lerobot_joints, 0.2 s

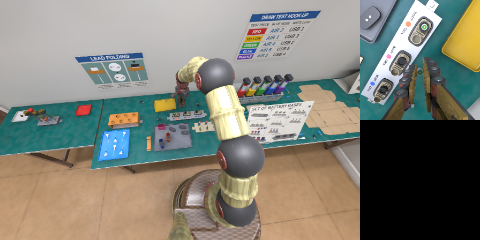R joints -16 32 28 75 0 44 62, 667 184 107, 1 1 -100, 72 69 1, 10. Torso joints 255. Base. Camera 47 195 930, 51 0 -86, 1 -100 0
{"j1.pos": -16.0, "j2.pos": 31.8, "j3.pos": 27.9, "j4.pos": 75.4, "j5.pos": 0.2, "j6.pos": 43.7, "j7.pos": 62.1, "grip.pos": 8, "t1.pos": 254.8, "forward.pos": 0.0, "left.pos": 0.0, "turn_left.pos": 0.0}

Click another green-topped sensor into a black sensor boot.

{"j1.pos": -14.9, "j2.pos": 29.0, "j3.pos": 30.2, "j4.pos": 79.5, "j5.pos": 0.2, "j6.pos": 40.8, "j7.pos": 72.0, "grip.pos": 0, "t1.pos": 254.8, "forward.pos": 0.1, "left.pos": 0.2, "turn_left.pos": 0.0}
